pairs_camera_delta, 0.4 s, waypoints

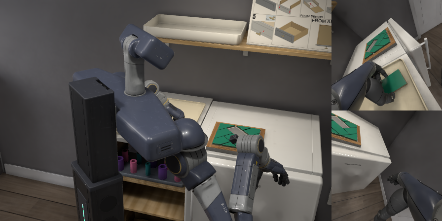R 342 256 1384, -1 89 46, 84 -24 48, 96, tips 15 -12 123, 21 106 124, 4 106 125, -13 107 122, -28 104 102. L 44 98 1852, 0 89 46, -99 -6 11, 30, tips 15 -16 124, 15 -77 125, 6 -44 74, -10 -40 66, -21 -39 59. Base. Camera 1808, 1 -89 -46

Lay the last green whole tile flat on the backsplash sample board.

R: position x=+0 y=+0 z=+0 rotation rx=+0.0 ry=+0.0 rz=-0.1 thumb thumb_x=+0 thumb_y=+0 thumb_z=+0 | L: position x=+1 y=-5 z=-3 rotation rx=+0.0 ry=-0.2 rz=-0.1 grip=-16 thumb thumb_x=+1 thumb_y=-16 thumb_z=-3 index index_x=+2 index_y=+16 index_z=-3 middle middle_x=+0 middle_y=+0 middle_z=-4 ring ring_x=+0 ring_y=+0 ring_z=-4 little little_x=+1 little_y=-1 little_z=-4 | base forward=+0 left=+0 turn_left=+0.0
